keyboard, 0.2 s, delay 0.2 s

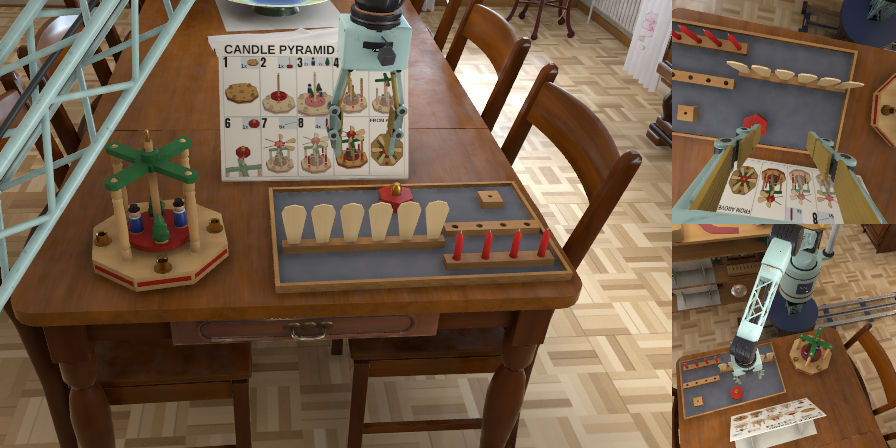R 80 616 1177, -2 100 -1, -99 -2 -13, 90. Base. Camera 1544, 2 57 82, 100 -4 0

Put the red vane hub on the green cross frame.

> d25 f27 w9
